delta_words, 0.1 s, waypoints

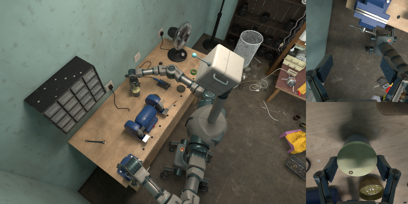R -217 1390 977, 0 100 1, 65 0 76, 79. L -133 1149 201, 0 100 0, 29 0 96, 96. Base. Camera 1472, -4 86 52, 100 4 0

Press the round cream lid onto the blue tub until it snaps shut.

R down 13 near 1 tipright 1 close 10 L left 2 away 2 tipaway 0 B500500500
